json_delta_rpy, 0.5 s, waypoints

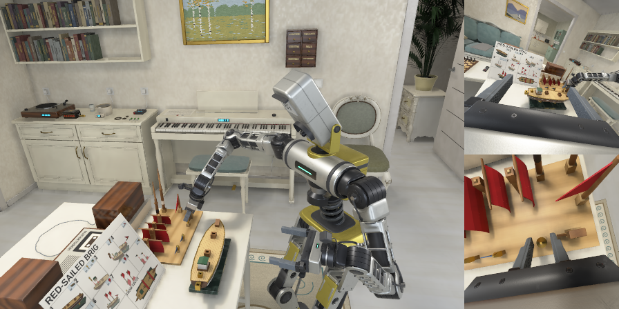R 445 -431 828, 34 -26 -91, -60 -80 1, 34. L 374 218 1103, 62 -78 -7, -77 -62 13, 110. Base. Camera 808 814 1725, -40 -81 -42, -89 46 -4

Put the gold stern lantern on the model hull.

{"right": {"position": {"x": -0.2, "y": 0.1, "z": 0.2}, "rotation": {"roll": 0.4, "pitch": 0.0, "yaw": 0.4}, "grip": 0.00}, "left": {"position": {"x": 0.0, "y": 0.1, "z": 0.0}, "rotation": {"roll": -0.1, "pitch": 0.1, "yaw": 0.0}}, "base": {"forward": -0.2, "left": 0.0, "turn_left": 0.0}}
